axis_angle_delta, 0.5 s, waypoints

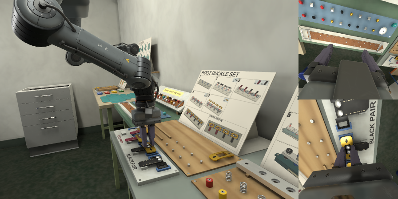R 218 -322 843, 0 0 -100, -100 1 0, 18. L 351 303 1002, 0 0 -100, 0 -100 0, 94. Base. Camera 28 -943 1130, 31 93 -20, 94 -33 -7

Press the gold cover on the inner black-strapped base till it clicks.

right position: 0.0 0.0 -0.8
left position: 0.0 0.0 0.0
base: 0.0 0.0 0.0
